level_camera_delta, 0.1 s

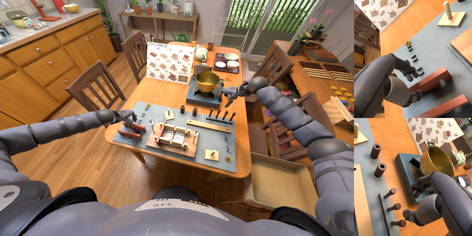R 278 518 493, 0 100 0, -50 0 87, 34, tips 15 22 125, 24 71 125, 6 71 126, -10 40 66, -21 39 59. L -280 616 414, 0 100 0, -26 0 -97, 26, tips 15 -26 124, 24 -67 126, 7 -67 125, -10 -40 66, -21 -39 59. Base. Camera 701, 0 81 59, 100 0 0

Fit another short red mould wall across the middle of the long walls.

R500500500500500500499t500500500i500500501m500500500r500499500l500500500 L500515501500500500491t500495500i500506499m500505500r500500499l501500500
